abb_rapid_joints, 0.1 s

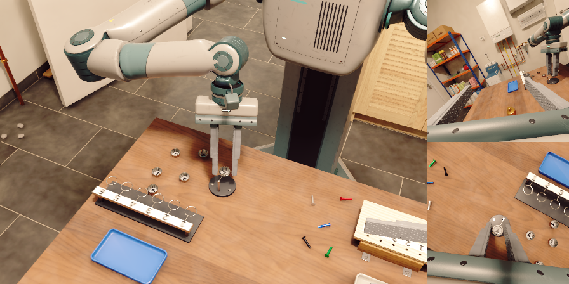R joints 75 28 -77 134 -115 99 76, 484 -51 54, 30 14 -95, 41 -91 0, 32. L joints 43 45 -13 83 126 -76 104, 675 285 240, 24 -97 -7, -93 -21 -30, 128. Torso joints 606. Camera 1054 235 785, -62 -34 -71, -48 88 -1
T_ROB_R: MoveAbsJ [75.3,28.4,-77.5,134.3,-114.8,98.6,76.1], vmax, fine, tool0;
T_ROB_R: g_MoveTo 32.0;
T_ROB_L: MoveAbsJ [43.0,44.8,-12.9,83.5,125.5,-75.6,104.0], vmax, fine, tool0;
T_ROB_L: g_MoveTo 128.0;
Set_torso [605.6];

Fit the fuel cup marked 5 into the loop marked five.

T_ROB_R: MoveAbsJ [76.2,28.2,-76.7,134.5,-113.4,99.0,76.4], vmax, fine, tool0;
